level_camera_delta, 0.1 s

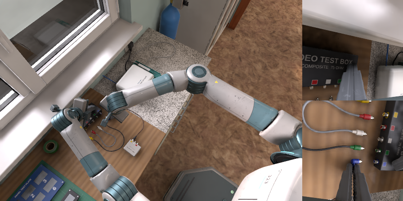R -157 920 378, -23 96 17, -77 -29 56, 4. L -251 891 408, 14 81 57, 20 -59 78, 0. Base. Camera 936, 5 89 46, 100 -5 0

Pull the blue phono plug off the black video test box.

R499501501500500500496 L501520500497500500501 B500500500
